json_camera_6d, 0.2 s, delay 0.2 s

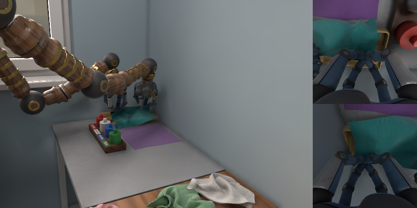R -71 6 1561, -12 71 70, -93 -32 16, 8, tips 0 -15 175, 13 -2 174, -1 12 174, -12 0 173. L -221 28 1484, 1 87 50, -30 48 -82, 6, tips 0 14 175, 12 2 175, -1 -11 174, -12 0 176. Base. Camera 1341, 3 -95 -30
{"right": {"position": [-0.071, 0.006, 1.561], "rotation": [-0.341, 0.630, -0.698, -0.932, -0.323, 0.163], "gripper": 0.008, "thumb": [0.000, -0.015, 0.175], "index": [0.013, -0.002, 0.174], "middle": [-0.001, 0.012, 0.174], "ring": [-0.012, 0.000, 0.173]}, "left": {"position": [-0.221, 0.028, 1.484], "rotation": [0.953, 0.140, -0.269, -0.303, 0.479, -0.824], "gripper": 0.006, "thumb": [0.000, 0.014, 0.175], "index": [0.012, 0.002, 0.175], "middle": [-0.001, -0.011, 0.174], "ring": [-0.012, 0.000, 0.176]}, "base": [0.000, 0.000, 0.000]}

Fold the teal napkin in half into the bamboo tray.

{"right": {"position": [-0.075, 0.009, 1.570], "rotation": [-0.344, 0.639, -0.688, -0.930, -0.332, 0.157], "gripper": 0.000, "thumb": [0.000, -0.014, 0.174], "index": [0.008, 0.000, 0.171], "middle": [0.000, 0.008, 0.171], "ring": [-0.008, 0.000, 0.171]}, "left": {"position": [-0.225, 0.031, 1.492], "rotation": [0.951, 0.159, -0.264, -0.308, 0.477, -0.823], "gripper": 0.000, "thumb": [0.000, 0.011, 0.173], "index": [0.005, 0.000, 0.171], "middle": [0.000, -0.005, 0.171], "ring": [-0.004, 0.000, 0.171]}, "base": [0.000, 0.000, 0.000]}
